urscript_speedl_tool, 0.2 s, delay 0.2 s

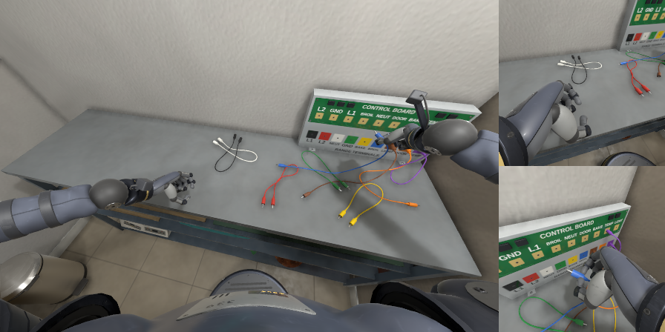R 434 386 414, -27 83 48, 87 0 50, 2, tips 19 34 107, 18 57 109, 7 46 62, -10 43 56, -22 42 51. L -194 505 280, 57 82 -8, -15 0 -99, 13, tips 17 -27 107, 17 -67 107, 7 -44 74, -10 -40 66, -22 -39 60. Base. Head -2 52. Camera 595, 0 79 62, 100 0 0

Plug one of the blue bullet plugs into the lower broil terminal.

speedl(in_tool([-0.038, 0.091, 0.059, -0.41, 0.00, 0.58]), a=5) # right
rq_move(255) # right
set_thumb([0.000, 0.000, 0.000]) # right
set_index([0.000, 0.000, 0.000]) # right
set_middle([0.000, 0.000, 0.000]) # right
set_ring([0.000, 0.000, 0.000]) # right
set_little([0.000, 0.000, 0.000]) # right
speedl(in_tool([0.000, 0.000, 0.000, 0.00, 0.00, 0.00]), a=5) # left
rq_move(219) # left
set_thumb([0.000, 0.000, 0.000]) # left
set_index([0.000, 0.000, 0.000]) # left
set_middle([0.000, 0.000, 0.000]) # left
set_ring([0.000, 0.000, 0.000]) # left
set_little([0.000, 0.000, 0.000]) # left
set_base([0.000, 0.000, 0.00])
set_head([0.00, 0.00])
